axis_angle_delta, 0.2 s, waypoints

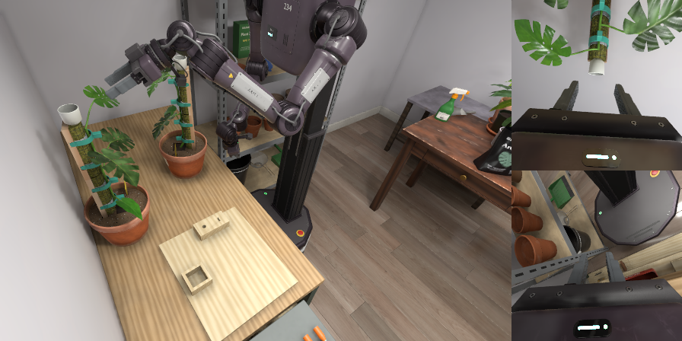R 224 -88 815, -44 -23 -87, 36 84 -40, 30. L 703 87 1332, 86 -17 -48, 19 98 0, 61. Base. Camera 780 789 1665, -45 -58 -68, -83 55 8

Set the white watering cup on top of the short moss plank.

right position: 0.0 0.0 0.0
left position: -0.5 0.1 0.3; rotation: 0.16 0.99 0.06 0.1
base: 0.0 0.0 0.0
